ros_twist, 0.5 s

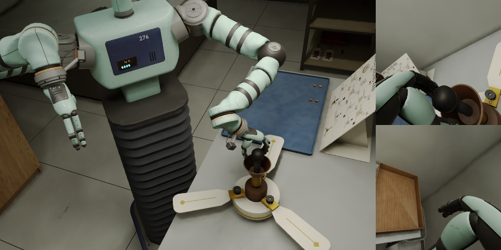R 471 -241 1410, 0 0 -100, 100 0 0, 81, tips 13 -10 103, 18 89 104, 3 90 105. L 447 242 1071, 0 0 -100, -19 -98 0, 49, tips 15 -9 104, 17 -72 105, 3 -69 105. Base. Camera 1129 -182 1938, -71 22 -67, 38 92 -10

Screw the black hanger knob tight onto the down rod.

right_twist: {linear: {x: 0.000, y: 0.001, z: 0.000}, angular: {x: 0.00, y: 0.00, z: 0.00}}
right_gripper: {position: 0.081}
right_thumb: {thumb_x: 0.000, thumb_y: 0.000, thumb_z: 0.000}
right_index: {index_x: 0.000, index_y: 0.000, index_z: 0.000}
right_middle: {middle_x: 0.000, middle_y: 0.000, middle_z: 0.000}
left_twist: {linear: {x: 0.016, y: 0.007, z: 0.006}, angular: {x: 0.00, y: 0.01, z: 0.32}}
left_gripper: {position: 0.049}
left_thumb: {thumb_x: -0.002, thumb_y: 0.000, thumb_z: 0.000}
left_index: {index_x: 0.000, index_y: 0.000, index_z: 0.000}
left_middle: {middle_x: 0.000, middle_y: 0.000, middle_z: 0.000}
cmd_vel: {linear: {x: 0.000, y: 0.000}, angular: {z: 0.000}}
